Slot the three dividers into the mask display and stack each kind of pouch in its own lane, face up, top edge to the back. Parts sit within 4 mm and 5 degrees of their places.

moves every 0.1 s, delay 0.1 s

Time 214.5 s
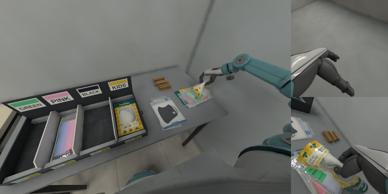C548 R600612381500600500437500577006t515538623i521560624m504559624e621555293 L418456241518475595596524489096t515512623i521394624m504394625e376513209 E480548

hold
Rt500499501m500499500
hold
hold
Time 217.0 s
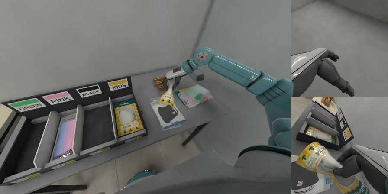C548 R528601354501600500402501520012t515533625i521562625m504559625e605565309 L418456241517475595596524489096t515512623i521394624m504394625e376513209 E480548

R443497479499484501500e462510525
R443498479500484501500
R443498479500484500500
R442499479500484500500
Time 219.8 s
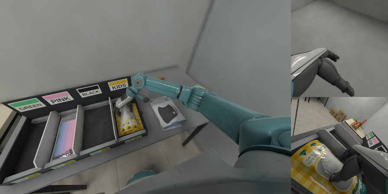C548 R470628332500600500406500465066t515506626i521589627m504585628e558583319 L418456241518475595596524489096t515512623i521394624m504394625e376513209 E480548

Rt500496499m500507499
Rt500501500
Rt500502500
hold
hold
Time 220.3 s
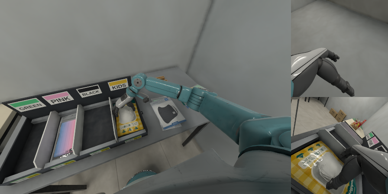C548 R470628332500600500406500465088t515496624i521598625m504599625e558583319 L418456241518475595596524489096t515512623i521394624m504394625e376513209 E480548

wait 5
R500498500
R500496500
R500490500
R500483500
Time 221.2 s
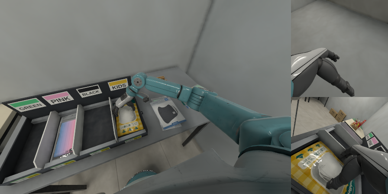C548 R470626332500600500406500465088t515496624i521598625m504599625e558582319 L418456241518475595596524489096t515512623i521394624m504394625e376513209 E480548

R501474500
R500467500
R500468500
R500476500
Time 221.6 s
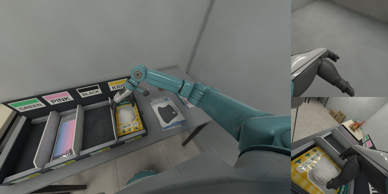C548 R470614332500600500406500465088t515496624i521598625m504599625e558578321 L418456241518475595596524489096t515512623i521394624m504394625e376513209 E480548

R500486500
hold
R500499500
hold
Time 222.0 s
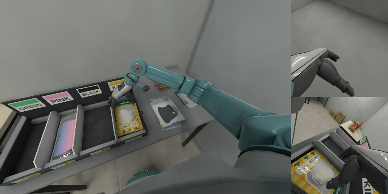C548 R470609332500600500406500465088t515496624i521598625m504599625e558575322 L418456241518475595596524489096t515512623i521394624m504394625e376513209 E480548

hold
R501509500
R502520500500501499500
R504532500500502499500
R505538500500503500500
R504536500
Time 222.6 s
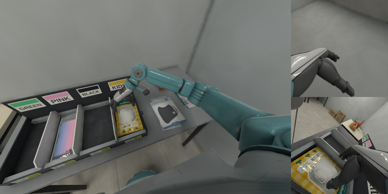C548 R471619332501600500406501466088t515496624i521598625m504599625e560581320 L418456241518475595596524489096t515512623i521394624m504394625e376513209 E480548

R502529499
R501520499
R500513500500501500500
R500506500
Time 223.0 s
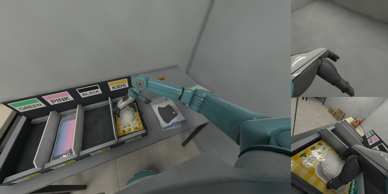C548 R472630332500600500405500468088t515496624i521598625m504599625e560585317 L418456241518475595596524489096t515512623i521394624m504394625e376513209 E480548

R500502500
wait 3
R500501500
hold
R500502500
R500501500
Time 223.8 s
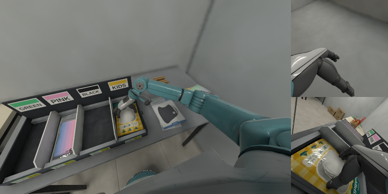C548 R472632332500600500405500468088t515496624i521598625m504599625e560585317 L418456241518475595596524489096t515512623i521394624m504394625e376513209 E480548

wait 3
R500501500
R500502500t500500501
hold
Rm500499499
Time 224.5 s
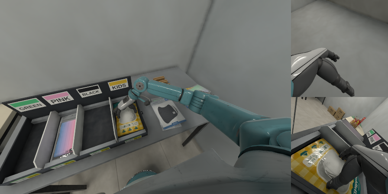C548 R472632332500600500405500468088t515495624i521598625m504599625e560585317 L418456241518475595596524489096t515512623i521394624m504394625e376513209 E480548

R500501500t501500500
hold
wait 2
R500502500m500501501
hold
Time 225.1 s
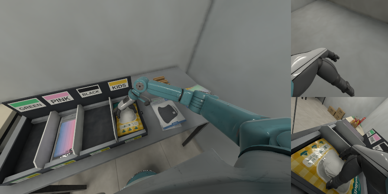C548 R472632332500600500405500468088t515495625i521598625m504598625e560585317 L418456241518475595596524489096t515512623i521394624m504394625e376513209 E480548

R500502500
hold
Rt501501500
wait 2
R499501501500498500500t500498500i500502501m500502501
R498501501500497500500i500503501
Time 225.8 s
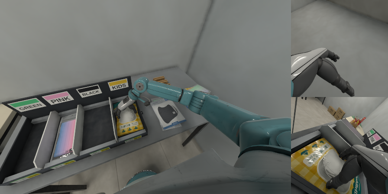C548 R472633332500600500405500468088t516495624i521599625m504599625e560586317 L418456241518475595596524489096t515512623i521394624m504394625e376513209 E480548

R498500502500497500500t500498500m500503500
R498500502500497500500i500499500
R498501502500496500500t500503501i500501500m500501500
R498501501500497500500t500508502i500499500m500498500
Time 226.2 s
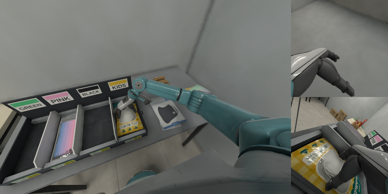C548 R471633332500600500407500463093t516493624i521599626m504601626e558585317 L418456241518475595596524489096t515512623i521394624m504394625e376513209 E480548

R498500501t500513502i500498501m500496500
R499499501500499500500t500515502i500495501m500495500
R500498500
R500494500t499506500e502495504
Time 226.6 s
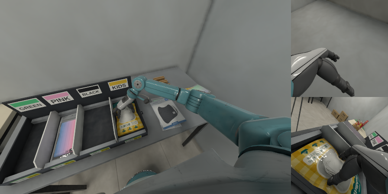C548 R471632333500600500408500461076t516505627i521595627m504597626e557585317 L418456241518475595596524489096t515512623i521394624m504394625e376513209 E480548

R500484500t500500499i499500500e503491506
R500474500t500496499i500502500m500501500
R500462500t500494499i500503499m500501500
R500456500t500487498i501504498m500504499
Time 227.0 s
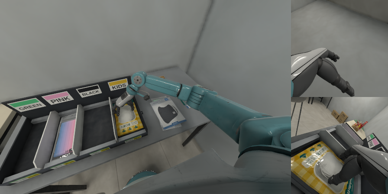C548 R471621332500600500408500461078t515504626i521596627m504597626e558580320 L418456241518475595596524489096t515512623i521394624m504394625e376513209 E480548

R500462500
R500474500
R500487500i500505498m500501500
Rt500499500
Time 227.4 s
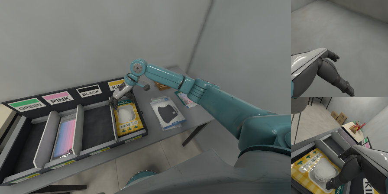C548 R471609332500600500408500461089t515494624i521595627m504600625e558575322 L418456241518475595596524489096t515512623i521394624m504394625e376513209 E480548

hold
hold
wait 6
R500509500500501500500t500502500i500506498m500498500
R500520500i500504498
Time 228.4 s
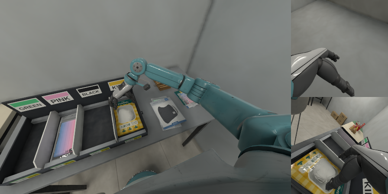C548 R471611332500600500408500462090t515494624i521596627m504600625e558575322 L418456241518475595596524489096t515512623i521394624m504394625e376513209 E480548

R500533499501502500500i500503498
R500540498501503500500
R501538499
R501530499500501500500
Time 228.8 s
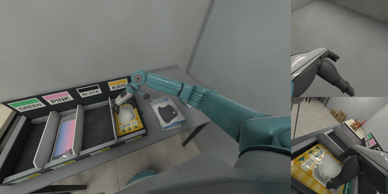C548 R471626332500600500407501464087t515495624i521595627m504599625e559582319 L418456241518475595596524489096t515512623i521394624m504394625e376513209 E480548

R500521499t500502500i500508498m500499500
R500513500t500507501i500505499m500497500
R500506500t500499500i500503498m500500501
R500502500t500498500m500501500
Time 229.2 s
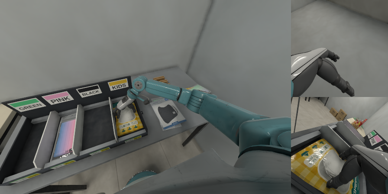C548 R471632332500600500406500465086t515498625i521600626m504598625e558585317 L418456241518475595596524489096t515512623i521394624m504394625e376513209 E480548

Rt500499500m500499500
Rt500499500i501499500m500501500
hold
Rm500501500
Ri500499500
Rt500501500
hold
R500501500
R500502500
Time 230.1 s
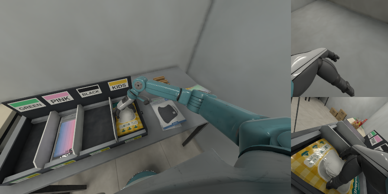C548 R471632332500600500406500465089t515495624i521599625m504599625e558585317 L418456241518475595596524489096t515512623i521394624m504394625e376513209 E480548

hold
R500502500t500501500
Ri500499501
Rm500500501
hold
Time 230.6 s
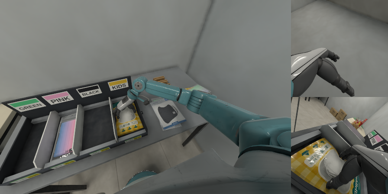C548 R471633332500600500406500465089t515495624i521599625m504599625e558585317 L418456241518475595596524489096t515512623i521394624m504394625e376513209 E480548

Ri500498500
hold
Rm499500500
hold
Rm499500499
R500502500
hold
R500502500
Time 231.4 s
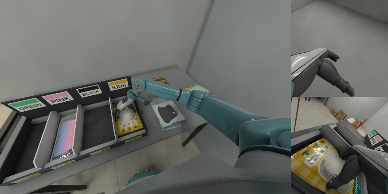C548 R471633332500600500406500465088t515495624i521598626m504598625e558585317 L418456241518475595596524489096t515512623i521394624m504394625e376513209 E480548

hold
Rm500500501
Ri499500500
hold
Rm501500500
Rt500501501i501500500
hold
R500502501
R500503501t500501500
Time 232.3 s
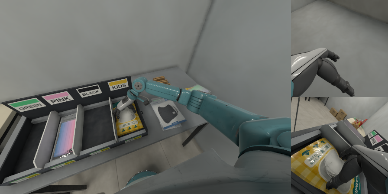C547 R471633332500600500406500465088t515495625i521599625m505598625e558585317 L418456241518475595596524489096t515512623i521394624m504394625e376513209 E480548

R500503500t501500500i500499500
Rt500504501i500496501m499498500
Rt500506501i500495501m499497500
Rt500505501
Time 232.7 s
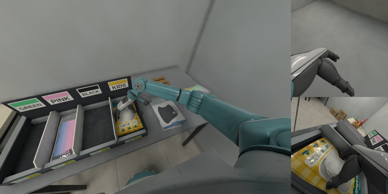C547 R471633332500600500406500465085t515497625i521596626m504597625e558585317 L418456241518475595596524489096t515512623i521394624m504394625e376513209 E480548

Ri500498500m500499500
Rt500501500
Rt500500499
Ri501500500
hold
Rt500500501i500499500
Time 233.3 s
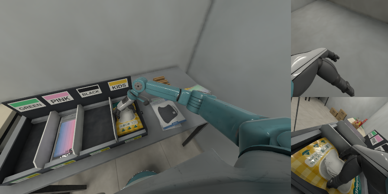C547 R471633332500600500406500465084t515497624i521596626m504596625e558585317 L418456241518475595596524489096t515512623i521394624m504394625e376513209 E480548

R501502500t500499500i500501500m500501500
Rt500498500i500503500m500503500
R502501501t500498500i500504500m500504500
Ri500503500
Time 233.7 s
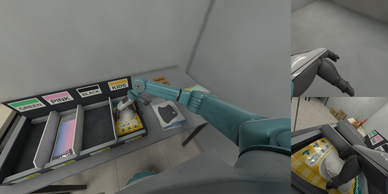C547 R471633332500600500406500465089t515494624i521599625m504598625e558585317 L418456241518475595596524489096t515512623i521394624m504394625e376513209 E480548

Rt501499500m499503501
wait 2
R501502500m500501500
Rt500505501i500496501m500499500
R501501500t500507502i500495501m500498500
Ri500495501
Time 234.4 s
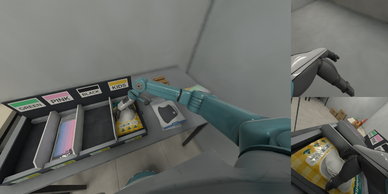C548 R471633332500600500406500465091t515494625i521600626m504601625e559585317 L418456241518475595596524489096t515512623i521394624m504394625e376513209 E480548

R501500500m500498500
R501498500
R500490501
R500479501t500501500e502489506
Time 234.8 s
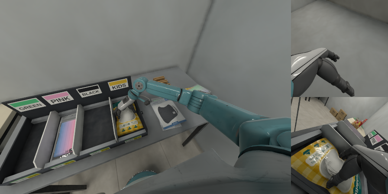C548 R472633332500600500406500465086t515498626i521598626m504599625e559585317 L418456241518475595596524489096t515512623i521394624m504394625e376513209 E480548

R500467500i500499500e503484509
R500457499t500494498i500504499m500502500e502481510
R500456500
R500466500
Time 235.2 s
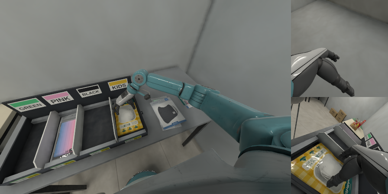C548 R472617332500600501406500465088t515496625i521598626m504600625e560577321 L418456241518475595596524489096t515512623i521394624m504394625e376513209 E480548

R500479500
hold
R500498500
hold
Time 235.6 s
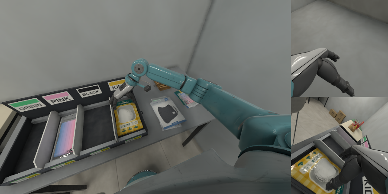C548 R472610332500600500406501465092t515493624i521600625m504601625e559575323 L418456241518475595596524489096t515512623i521394624m504394625e376513209 E480548

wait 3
R507501503500502500500
R516501506500505500500t500497500i500503500m500503500
R530502512500509501500
R542503516500512501500
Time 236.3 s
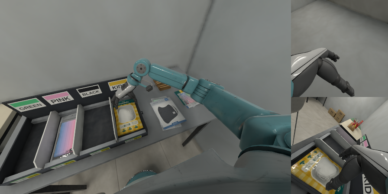C548 R476610334500600500405500469096t515491624i521603625m504602625e567576322 L418456241518475595596524488096t515512623i521394624m504394625e376513209 E480548

R550503520500514501500
R554503521500515501500
R556504522500516500500
R556504522499516500500
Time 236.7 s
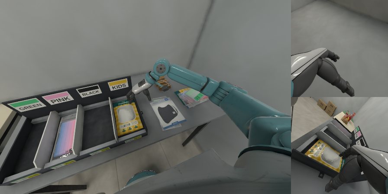C548 R495611342499600501401499488096t515490624i521603625m504603625e583575318 L418456241518475595596524488096t515512623i521394624m504394625e376513209 E480548

R556504521499516500500e543486480
R556504521500515500500
R555503522500515501500
R555503522500516501500
